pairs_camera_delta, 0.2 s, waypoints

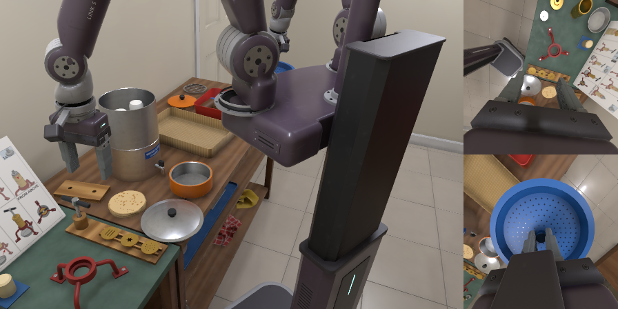R 140 -330 1358, -14 69 71, 90 -21 38, 21. L -289 28 730, -4 84 55, -97 -17 19, 66. Base. Camera 1579, 3 -84 -54

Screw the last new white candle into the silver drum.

R: position x=+1 y=+0 z=+0 rotation rx=+0.0 ry=-0.1 rz=+0.1 grip=-5 | L: position x=+1 y=-1 z=+0 rotation rx=-0.1 ry=+0.0 rz=+0.0 | base forward=+3 left=+1 turn_left=+1.7
